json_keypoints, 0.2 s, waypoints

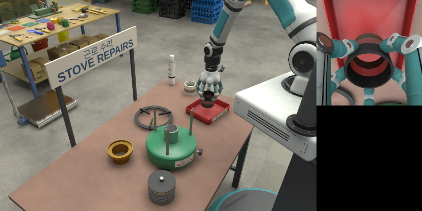R 519 -12 762, -1 1 -100, -74 68 1, 61, tips 0 -39 145, 36 -12 146, 23 31 146, -23 31 146, -37 -12 146. Base. Camera -316 791 1476, 71 -42 -56, -52 -85 -2
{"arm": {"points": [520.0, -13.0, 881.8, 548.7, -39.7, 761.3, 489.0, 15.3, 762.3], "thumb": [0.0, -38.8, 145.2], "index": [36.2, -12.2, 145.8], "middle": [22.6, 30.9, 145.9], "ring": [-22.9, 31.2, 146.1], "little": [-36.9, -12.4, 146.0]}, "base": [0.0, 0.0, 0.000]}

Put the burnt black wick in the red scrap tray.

{"arm": {"points": [523.3, -20.7, 849.2, 547.3, -42.9, 729.0, 498.6, 2.0, 729.3], "thumb": [0.0, -16.3, 135.4], "index": [0.7, -0.1, 127.0], "middle": [-0.3, 1.7, 126.9], "ring": [0.4, 0.4, 126.4], "little": [-0.9, 0.4, 126.0]}}
